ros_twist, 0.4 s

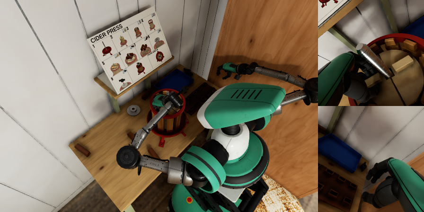R 383 -465 217, 28 -2 -96, 96 -2 28, 28, tips 15 25 124, 24 68 125, 6 68 125, -10 40 66, -22 39 59. L 465 27 258, 1 -8 -100, -100 0 -1, 29, tips 15 -26 124, 24 -68 125, 6 -71 125, -10 -41 61, -22 -40 56. Base. Camera 2 517 1168, 43 -42 -80, -72 -70 -1

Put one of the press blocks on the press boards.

right_twist: {linear: {x: 0.000, y: 0.000, z: 0.000}, angular: {x: 0.00, y: 0.00, z: 0.00}}
right_gripper: {position: 0.028}
right_thumb: {thumb_x: 0.000, thumb_y: 0.000, thumb_z: 0.000}
right_index: {index_x: 0.000, index_y: 0.000, index_z: 0.000}
right_middle: {middle_x: 0.000, middle_y: 0.000, middle_z: 0.000}
right_ring: {ring_x: 0.000, ring_y: 0.000, ring_z: 0.000}
right_little: {little_x: 0.000, little_y: 0.000, little_z: 0.000}
left_twist: {linear: {x: -0.001, y: 0.003, z: 0.044}, angular: {x: 0.00, y: 0.00, z: -0.01}}
left_gripper: {position: 0.028}
left_thumb: {thumb_x: 0.000, thumb_y: 0.000, thumb_z: 0.000}
left_index: {index_x: 0.000, index_y: 0.000, index_z: 0.000}
left_middle: {middle_x: 0.000, middle_y: 0.002, middle_z: 0.000}
left_ring: {ring_x: 0.001, ring_y: 0.002, ring_z: 0.004}
left_little: {little_x: -0.001, little_y: 0.001, little_z: 0.003}
cmd_vel: {linear: {x: 0.000, y: 0.000}, angular: {z: 0.000}}
